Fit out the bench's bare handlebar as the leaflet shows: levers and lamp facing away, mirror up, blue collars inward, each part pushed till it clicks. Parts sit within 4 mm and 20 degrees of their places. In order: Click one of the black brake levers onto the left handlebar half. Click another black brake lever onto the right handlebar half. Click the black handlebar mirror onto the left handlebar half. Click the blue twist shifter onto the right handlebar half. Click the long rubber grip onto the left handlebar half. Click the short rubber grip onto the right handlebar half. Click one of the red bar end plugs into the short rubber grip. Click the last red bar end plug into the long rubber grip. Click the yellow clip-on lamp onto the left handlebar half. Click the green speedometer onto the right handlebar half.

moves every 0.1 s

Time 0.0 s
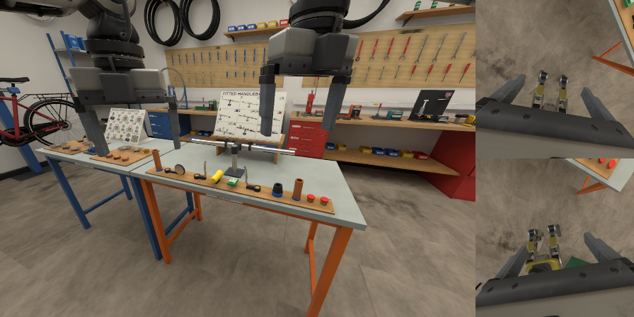C524 R525517316500600500595500530110e586486286 L456527318500600500595500530110e419486258 E483524

hold
R500498500 L500498500
R500491500e500491500 L500491500e500491500
R500483500e500482500 L500483500e500482500
R500477500e500478500 L500477500e500478500
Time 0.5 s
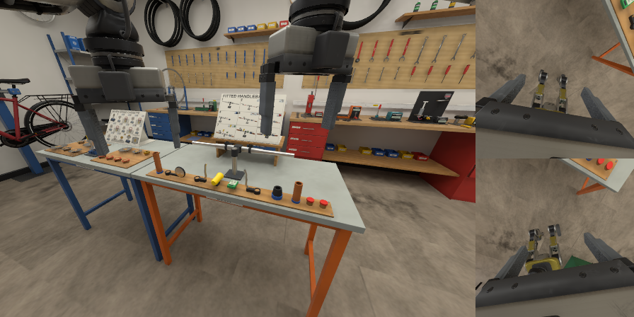C524 R525517316500600500595500530110e586487286 L455527318500600500595500530110e419487258 E483524

R500474500e498477499 L500474500e502478500
R500475500e498478499 L500475500e502479500
R500480500e500480500 L500480500e500480500
R500481500e501480501 L500481500e499480500
R500480500e501480500 L500481500e499479500
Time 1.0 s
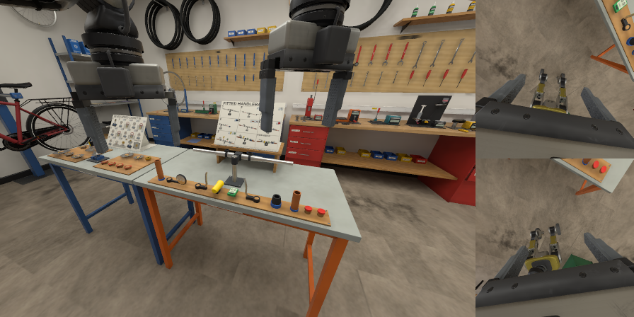C524 R525516316500600500595500530110e586486286 L456525318500600500595500530110e419487258 E483524

R500483500e501481501 L500483500e499480500
R500490500e502486501 L500490500e498485500
hold
hold
hold
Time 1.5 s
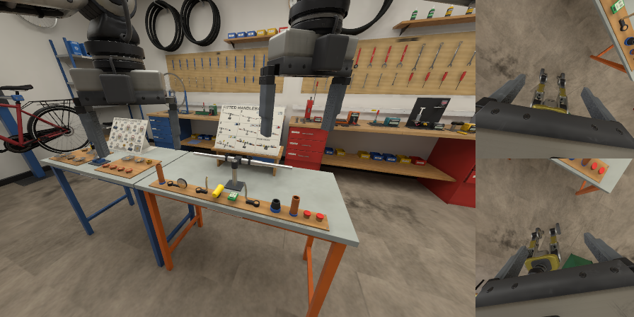C524 R525518316500600500595500530110e586486286 L456527318500600500595500530110e419486258 E483524

hold
hold
B500500505
R500500500 B500500519
R499500500 L499500500 B500500536
B500500545
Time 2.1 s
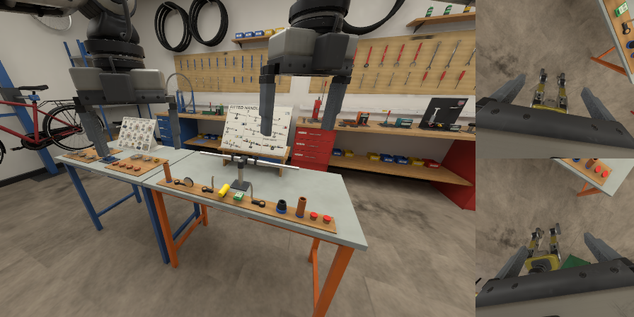C524 R525517316500600500595500530110e586486286 L456527318500600500595500530110e419486258 E483524

B500500541
R500500500 B500500526
B502500509
R502500500 B507500500
B515500498
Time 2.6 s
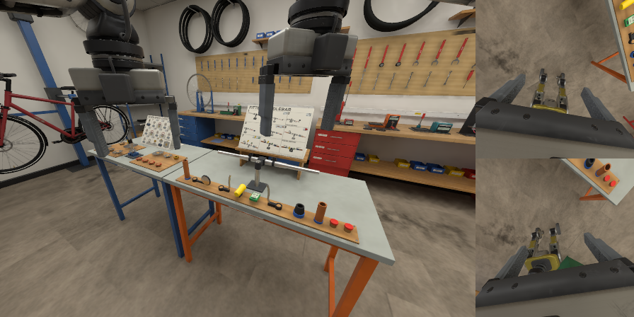C524 R525517316500600500595500530110e586486287 L455527319500600500595500530110e418486258 E483524

B525500499
B534500500
B541500500
B548500500
B554500500
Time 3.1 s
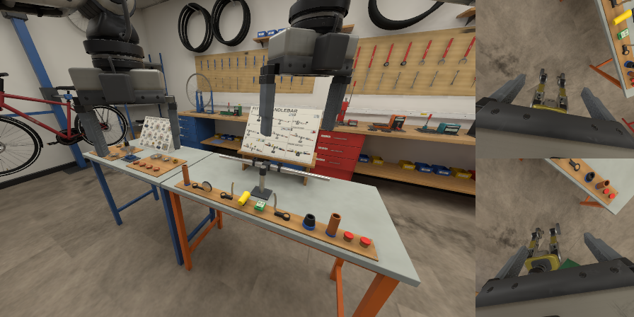C524 R525517316500600500595500530110e586486287 L455527319500600500595500530110e419486258 E483524

L500500501 B559500500
B563500500
B566500500
B568500500
B569500500
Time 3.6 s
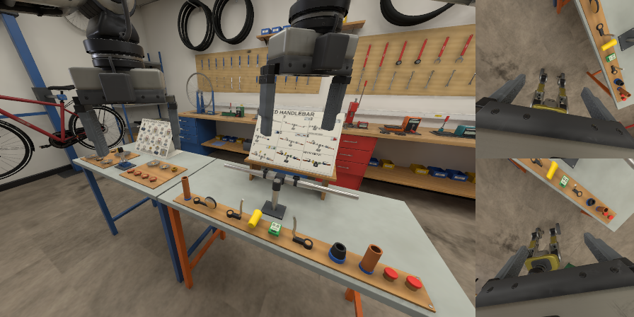C524 R525517316500600500595500530110e586486286 L456527318500600500595500530110e419486258 E483524

B569500500
B568500500
B566500500
B562500500
B557500500
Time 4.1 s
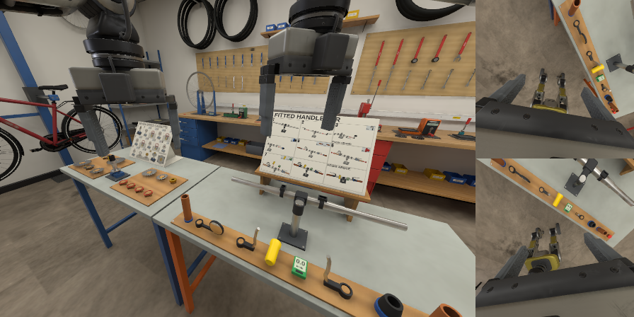C525 R525517316500600500595500530110e586486286 L456527318500600500595500530110e419486257 E483524

B551500500
B545500500
B538500499
B530500499
B522500500
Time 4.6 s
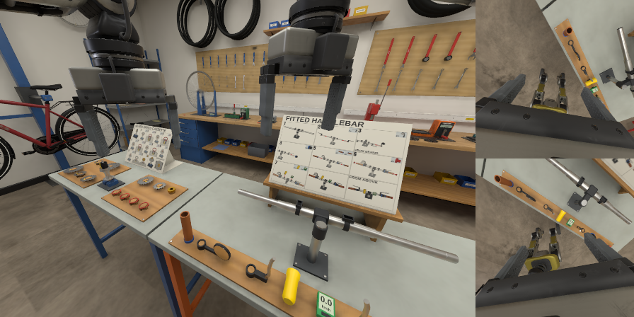C525 R525517316500600500595500530110e586486286 L456527318500600500595500530110e419486257 E483524

B513500501
B505500499
B500500493
B499500483
B500500471
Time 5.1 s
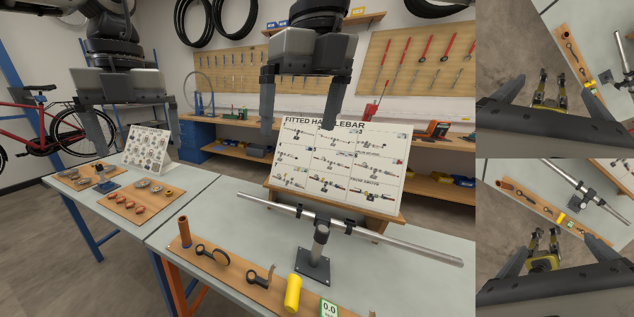C524 R525517316500600500595500530110e586486286 L456527318500600500595500530110e419486258 E483524

B501500460
L501500501 B501500450
R501500500 B500500442
R502500499 L502500500 B500500435
B500500429
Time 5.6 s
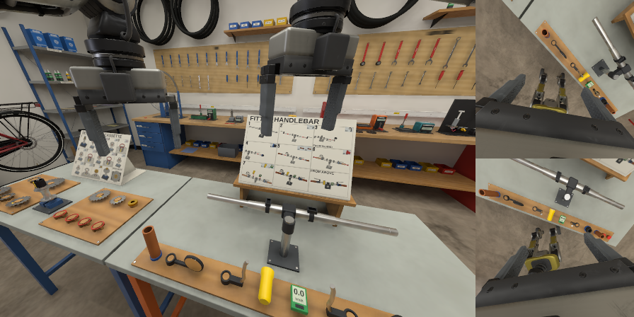C524 R525517316500600500595500530110e587486286 L456527319500600500595500530110e419486258 E483524

B500500425
B500500423
B500500423
B500500424
B500500427
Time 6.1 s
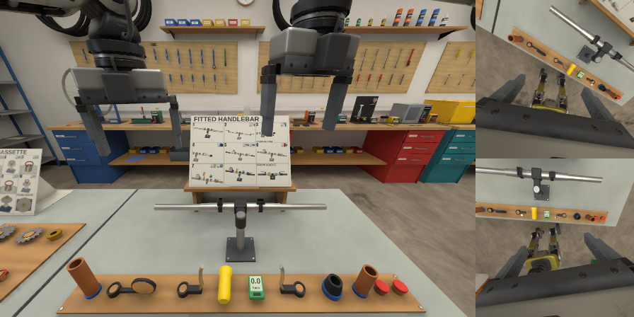C524 R525517316500600500595500530110e587486286 L456527319500600500595500530110e419486258 E483524

B500500432
B500500439
B500500447
L499500500 B500500457
R499500500 B500500467
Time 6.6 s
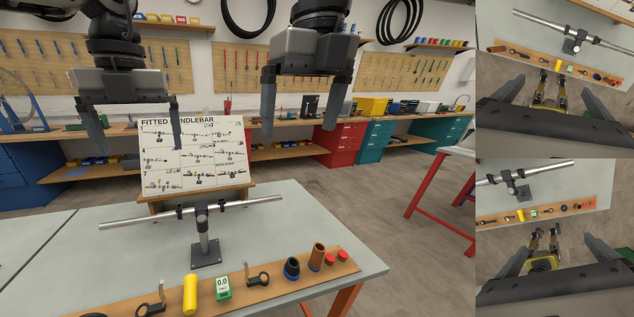C524 R525517316500600500595500530110e587486286 L456527319500600500595500530110e419486258 E483524

B500500478
L499500499 B500500489
R499500500 L498500499
hold
hold
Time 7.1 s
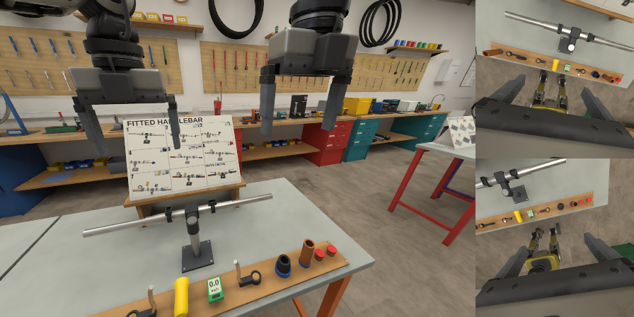C524 R525517316500600500595500530110e587486286 L455527318500600500595500530110e419486258 E483524

hold
hold
E510512
E530538
E552565
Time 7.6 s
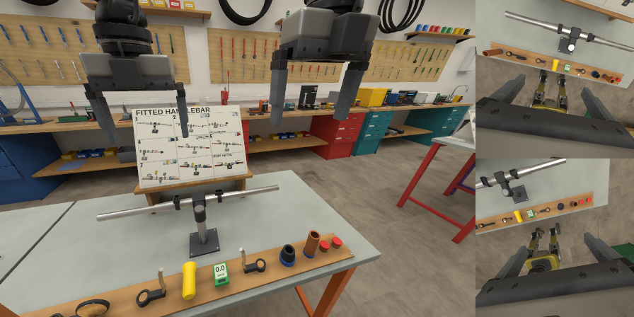C529 R531515315500600500597500523110e590484281 L462525322500600500597500524110e421484264 E487529

E563580
E557572
hold
hold
hold
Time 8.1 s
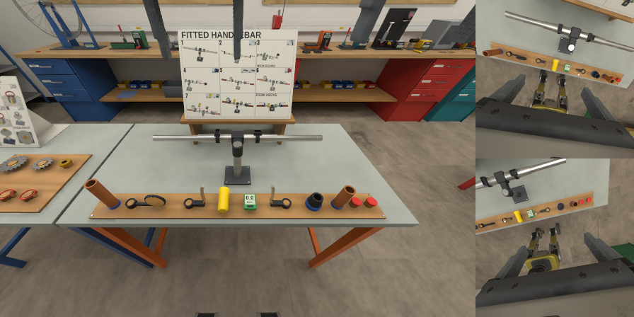C546 R550509308500600500600500501110e600478261 L484519330500600500600500501110e431478283 E500546

hold
hold
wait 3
L502501500500499499500
L505502500500498497500
L509504499499497495500
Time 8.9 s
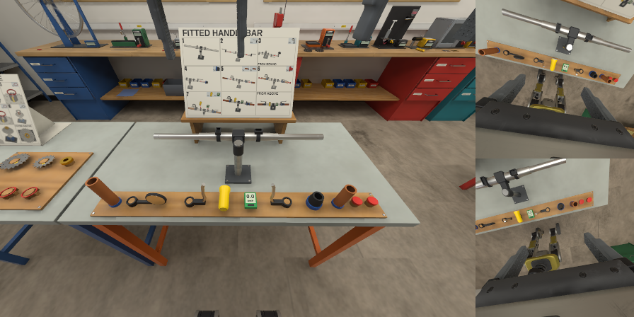C546 R550509308500600500600500500110e600477261 L486519330503600500600497503110e431478284 E500546

L514505498498495492500
L519506497497492489500
L523506496496490486500
L527506495495488484500
L531504494493485482500
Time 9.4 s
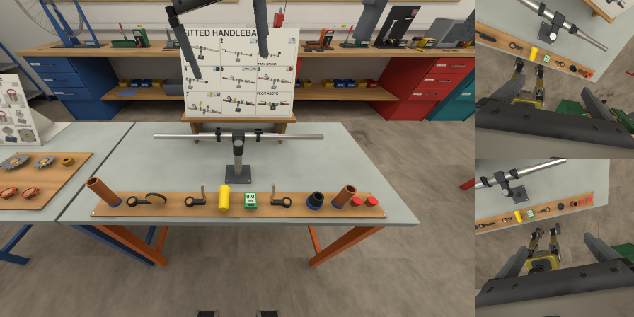C546 R550509308500600500600500500110e600477261 L498523328528596496594474522110e428481286 E500546

L534501492490483480500e492507504
L536497491487481479500e491508504
L537493491483478477500e489510505
L536488491479476476500
L535483493475475475500
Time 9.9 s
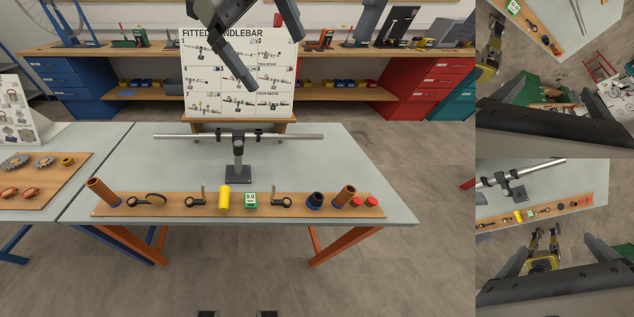C546 R550509308500600500600500500110e600477261 L518519324567573489560455566110e423486288 E500546

L532478495471474474500
L527473499466473474500
L522470503461472475500
L516470508457473475500
L508471514454473474500e484522505
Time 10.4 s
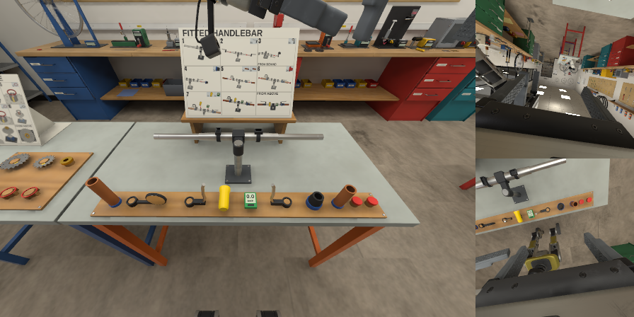C546 R550509308500600500600500500110e600477261 L530504325597526498501504600110e416494291 E500546

L500474520451474475500e483523504
L492479525448475475500
L486486529446476474500
L480495532446477474500
L474506533446477475500
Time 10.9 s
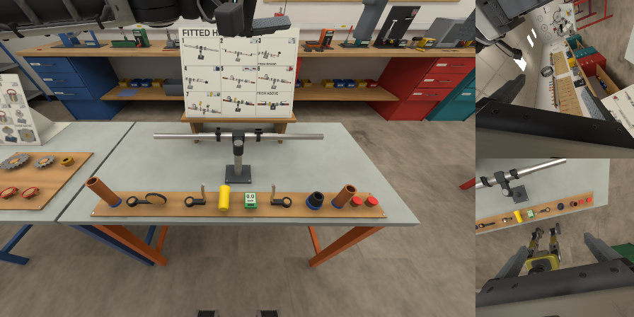C546 R550509308500600500600500500110e600477261 L523497340593494536489589543110e407505292 E500546

L469516531446477475500e485519498
L466525527447477475500e486517497
L464533523450477475500e487516496
L462541517452476477500
L461545510454475478500
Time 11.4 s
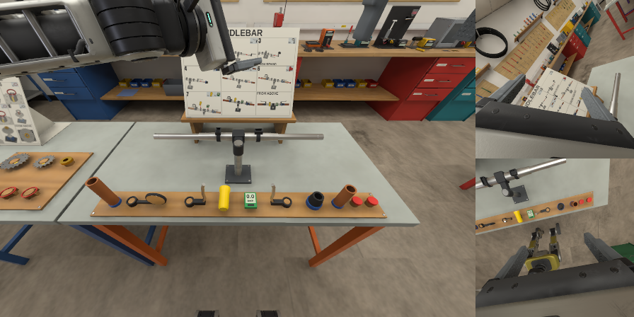C546 R550509308500600500600500500110e600477261 L504514352567511573535583456110e399514290 E500546

L461549502457475480500
L461551495460475482500
L462550489463474485500
L463547484467474488500
L465544479471475490500
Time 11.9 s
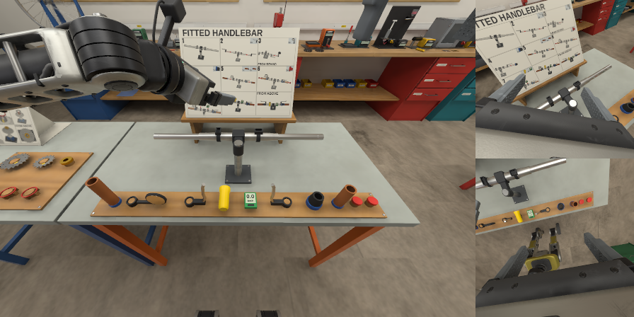C546 R550509308500600500600500500110e600477261 L483541347538549578579526445110e393523286 E500546

L467540476474476492500
L469535475477477494500
L471530475480479496500
L474525476483482498500e495506495
L477521478486484499500e496507496
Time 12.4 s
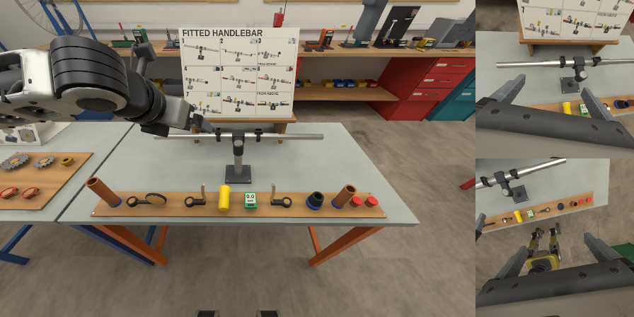C546 R550509308500600500600500500110e600478261 L467558333515575565597502475110e389526282 E500546

L480517481489486500500e497507497
L484513484491488501500
L488509487493491501500
L492506491496494500500
L496503495498497500500
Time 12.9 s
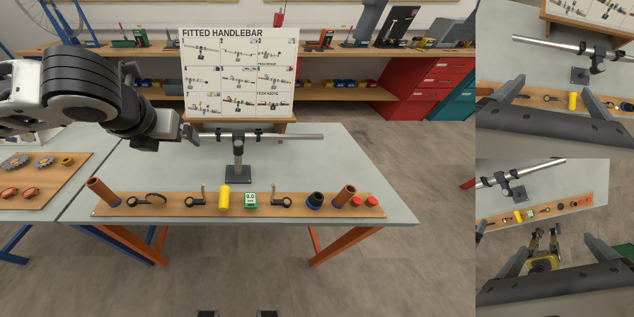C546 R550509308500600500600500500110e600477261 L460563326504582556600500493110e388528281 E500546

hold
L500500500
hold
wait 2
R502500500
R506500500501500500500
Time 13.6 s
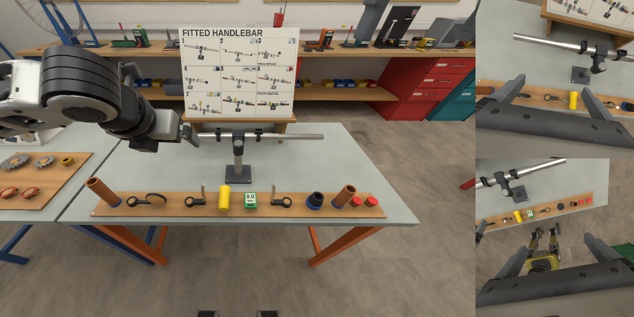C546 R551509308500600500600500500110e600478261 L460564325504583556600500493110e388528281 E500546

R511499500502501500500
R516499499502501500500
R521500498503502500500e512505486
R526501497504502500500e515507482
R530501496504502500500e518510481
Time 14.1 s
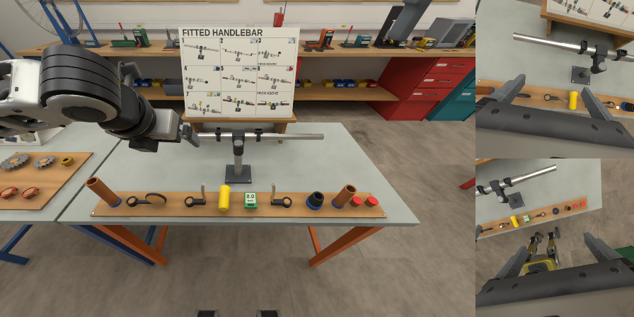C546 R562509307500600506600500498110e606480255 L460563325504583556600500493110e388528281 E500546

R534503495504501501500e520514480
R536505494505501501500e522518478
R537508493505501501500e522522478
R537512492505500501500e522526478
R535516491505499502500e522531479
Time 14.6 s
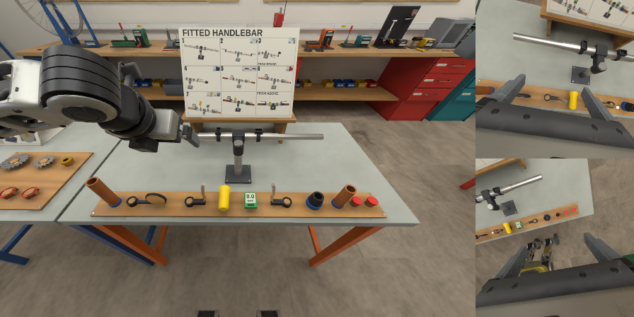C546 R582514303497599515600504497110e618491243 L460564325504583556600500493110e388528281 E500546

R532520491504497502500e521536481
R528524492504496502500e519540485
R523527494505494503500e517544488
R516530497505492503500e514547493
R507532500505490503500e510549500
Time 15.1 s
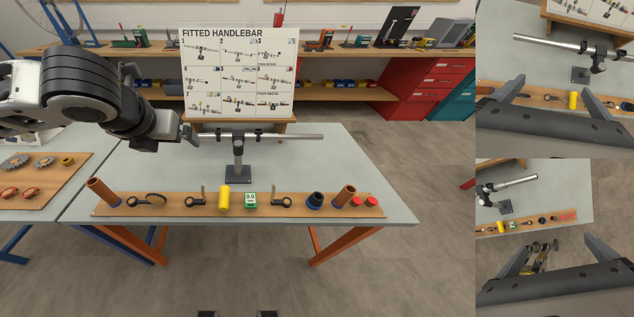C546 R594527300490597523599509507110e628515236 L460563325504583556600500493110e387528281 E500546

R499532504506488503500
R496533510504494502500
R495537515500504502500e499538515
R491538517498510501500e496535521
R484537520499510500500e494532524
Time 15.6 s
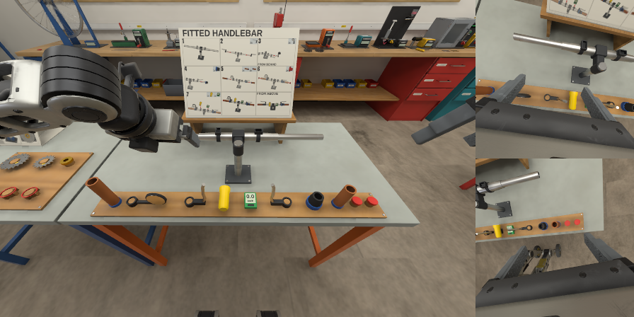C546 R591546306485595527599513510110e629538242 L460564325504583556600500493110e387528281 E500546

R479534520500508500500e492529524
R475528520501506499500e491524525
R471523519502505498500e488520529
R467520518503503498500e487517529
R465516517504501498500e486514529
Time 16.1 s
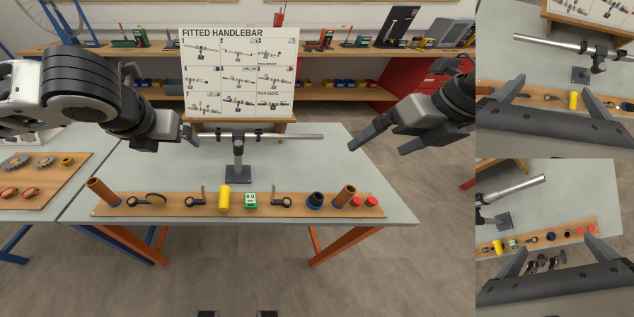C546 R575562317491595531600509499110e623550257 L460564325504583556600500493110e388528281 E500546

R464511515506500498500e485510528
R464508513507500498500e484506527
R465505511507499497500e485503526
R466502510507498497500e485501525
R468501508507498498500e485499523
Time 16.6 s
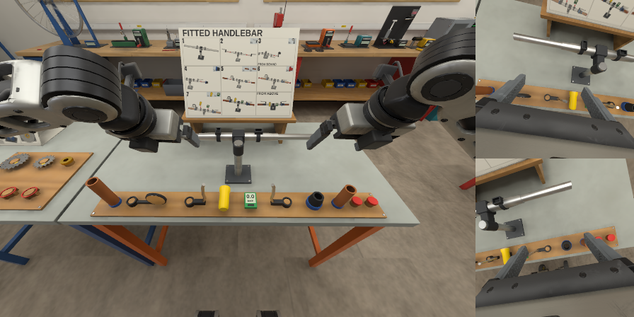C546 R556565324496590543600504502110e614554272 L460564325504583556600500493110e388529281 E500546

R470500506507498499500e486498520
R474498504507498499500e488498517 L500500500
R477497502506498499500e489496515
R480498501505498499500e490496513
R484499501505498499500e492497510
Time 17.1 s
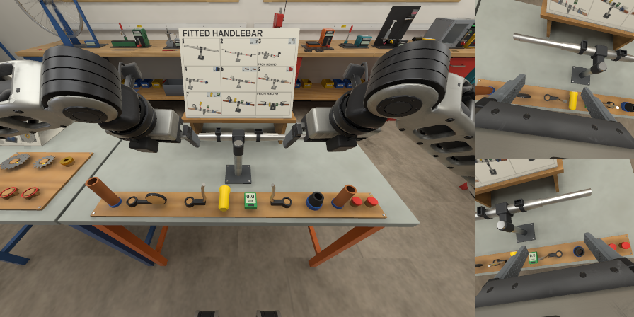C546 R543564325496585553600501505110e607552282 L460564325504583556600500493110e388528281 E500546

R489499501504498499500e494497507
R492499501e496498505
R496499500501499500500
R499499500501500500500
R500500500
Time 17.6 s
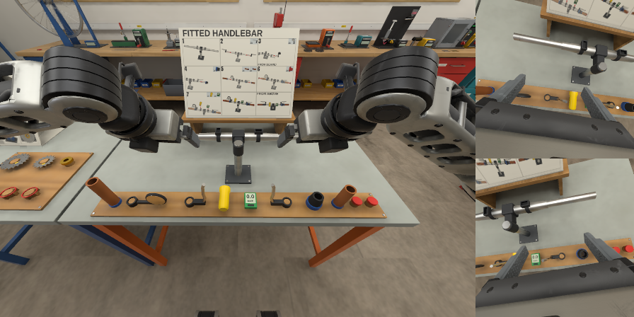C546 R540564326496583556600500507110e605551284 L460564325504583556600500493110e388529281 E500546

hold
hold
R493518500501496499500e505499496 L506518501500503501500
R487536500502493498500e505505493 L511536501500505502500
R486545499503494499500 L513546499500505502500
R485548496503495500500 L513549496502504501500
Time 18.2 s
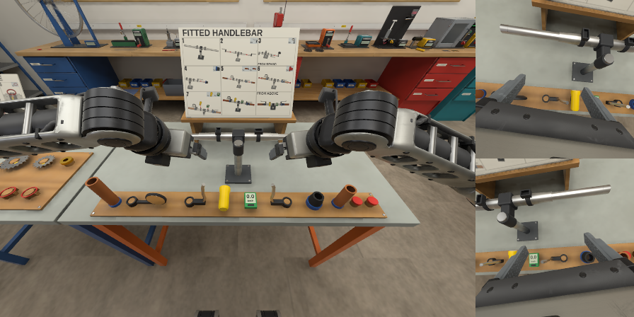C546 R536576326494581558599498514110e606554282 L464576326505583556599502488110e390535283 E500546

R487550492504499502500 L512550491504502500500
R491550489505503503500 L509549488505500499500
R498546486506503503500 L504546486506500498500e501528493
R504541485506501502500 L497541485507500497500e495524486
R508534485506499501500 L492534486508501497500e490519481
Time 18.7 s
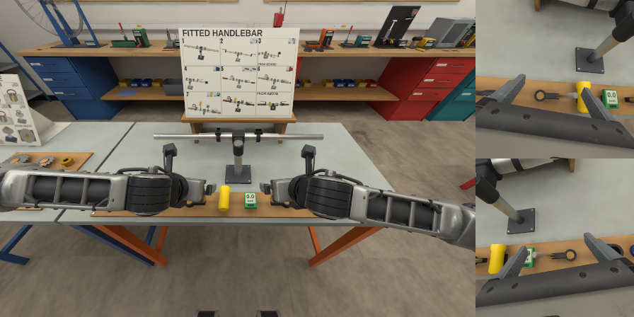C546 R533602319492575565599500512110e608567271 L467602319508577563599501486110e391550281 E500546

R510527486505497500500 L491527488508502498500
R507515491503497500500 L493515493
hold
hold
hold
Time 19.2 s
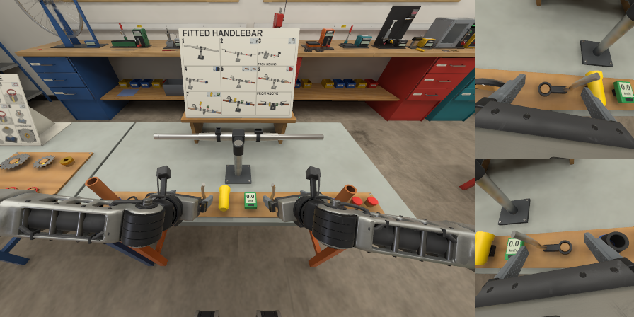C546 R535610316489572568599500515110e612568264 L464610316510572568599501485110e388554275 E500546

hold
hold
R500509501501501500482 L501509500501500499482
R500518501 L502517500
R500520500500501500500 L501519499
R500517500 L500516500
